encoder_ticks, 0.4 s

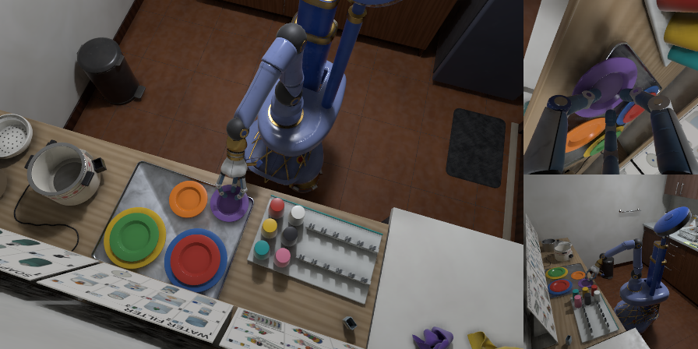R joints 36 0 27 118 30 29 -44, 546 -15 54, 61 15 -78, 76 17 62, 32, tips 0 -25 147, 21 12 147, -21 12 147. Torso joints 272. Base. Camera 851 232 1282, -32 -14 -94, -41 91 1
2462,2043,2359,3391,2389,2382,1547,32,0,-25,147,21,12,147,-21,12,147,272,0,0,2048

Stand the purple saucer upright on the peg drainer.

2408,1948,2209,3628,3031,2338,862,33,0,-25,147,21,12,147,-21,12,147,272,0,0,2048
